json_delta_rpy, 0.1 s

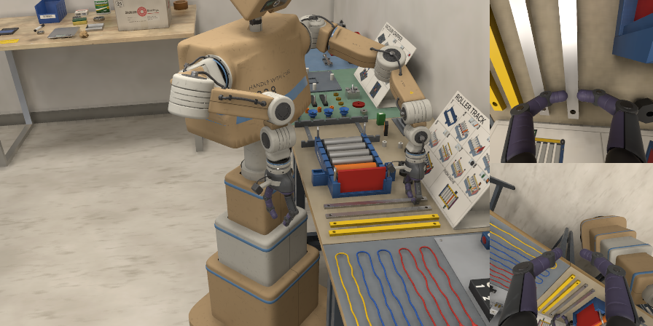R 342 -328 185, 0 0 -100, -98 18 0, 27, tips 0 -22 146, 0 21 147. L 484 192 0, 8 -9 -99, -67 73 -12, 13, tips 0 16 130, 0 -13 130. Base. Camera 1014 -1205 995, -58 65 -50, 77 64 -5

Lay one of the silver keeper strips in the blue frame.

{"left": {"position": {"x": -2.0, "y": -4.8, "z": 0.5}, "grip": 0.00}}
